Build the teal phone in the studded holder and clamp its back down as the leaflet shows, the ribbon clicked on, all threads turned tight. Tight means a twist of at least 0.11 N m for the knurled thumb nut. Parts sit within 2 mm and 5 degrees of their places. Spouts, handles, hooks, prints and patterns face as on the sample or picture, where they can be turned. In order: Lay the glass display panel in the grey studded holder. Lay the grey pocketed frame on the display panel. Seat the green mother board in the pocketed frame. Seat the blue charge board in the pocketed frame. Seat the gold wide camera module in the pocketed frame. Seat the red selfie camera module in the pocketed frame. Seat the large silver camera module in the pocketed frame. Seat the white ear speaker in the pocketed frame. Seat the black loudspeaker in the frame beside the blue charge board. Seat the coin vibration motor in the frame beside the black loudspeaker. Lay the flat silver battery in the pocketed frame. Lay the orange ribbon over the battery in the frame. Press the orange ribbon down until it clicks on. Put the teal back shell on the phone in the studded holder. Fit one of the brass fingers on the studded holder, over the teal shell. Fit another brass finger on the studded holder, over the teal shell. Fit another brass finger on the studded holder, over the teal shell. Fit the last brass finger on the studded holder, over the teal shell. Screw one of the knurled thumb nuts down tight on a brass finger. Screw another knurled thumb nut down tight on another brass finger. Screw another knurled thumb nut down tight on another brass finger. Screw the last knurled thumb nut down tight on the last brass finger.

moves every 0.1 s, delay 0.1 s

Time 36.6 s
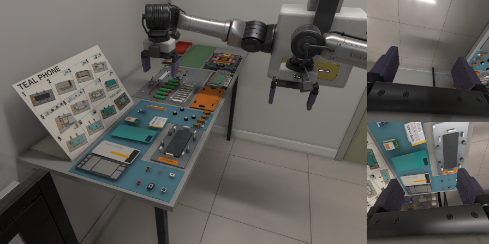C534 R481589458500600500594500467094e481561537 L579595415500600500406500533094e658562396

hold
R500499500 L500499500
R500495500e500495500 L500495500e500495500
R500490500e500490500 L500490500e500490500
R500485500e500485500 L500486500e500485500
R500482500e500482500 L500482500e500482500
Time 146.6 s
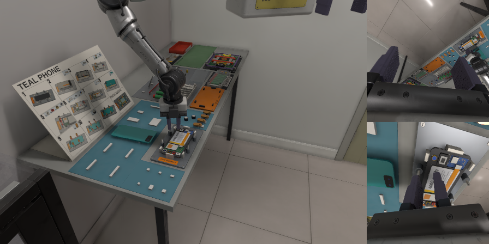C534 R486639447500600500597500524030e443528474 L597532419500600500403500474094e672500448

R452500505500457500540
R452500504500457500540
R453501504500458500535
R455502504500460501500
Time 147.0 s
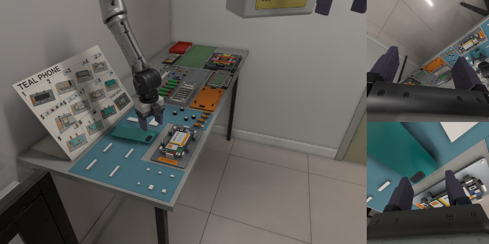C534 R465639448501600500564500577066e441521479 L597532419500600500403500474094e672500448

R463510504500466501500
R472518503500474500500
R485519502500484500500
R495513500
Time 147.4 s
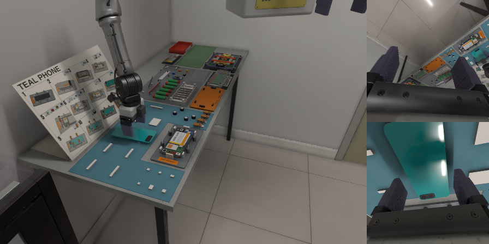C534 R453645449500600500529500596083e441523478 L597532419500600500403500474094e672500448

R500507499
hold
hold
R500502501
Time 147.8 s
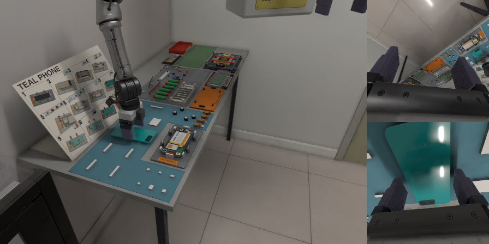C534 R453647449500600500528500596083e441525478 L597532419500600500403500474094e672500448

R500503501
R500505500
R500505500
R500505500
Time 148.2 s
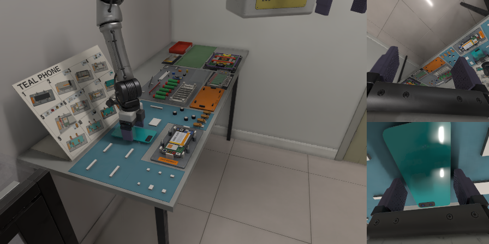C534 R453649449500600500528500596083e442526477 L597532419500600500403500474094e672500448

R500504500
hold
hold
R500500500500500500486
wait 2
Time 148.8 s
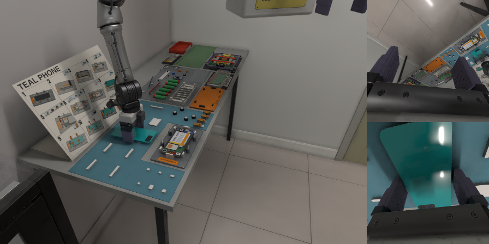C534 R453650449500600500528500596083e442527476 L597532419500600500403500474094e672500448

hold
hold
hold
R500500500500500500493
R500500500500500500504
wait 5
R500493500
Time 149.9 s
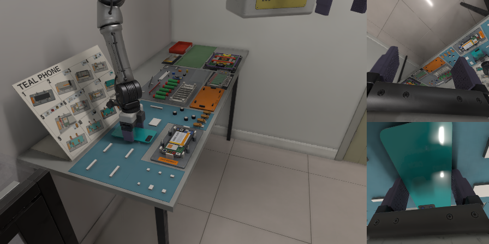C534 R453650449500600500528500596075e442527476 L597532419500600500403500474094e672500448

R502486500500501500500
R508477497500509500500
R517472493500519500500
R528480490500530500500
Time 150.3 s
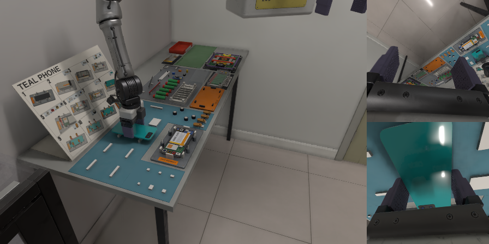C534 R455642448499600500537500593075e440521480 L597532419500600500403500474094e672500448

R537492487500539500500
R542499486500544500500
R542500485500545500500
R541500485500544499500
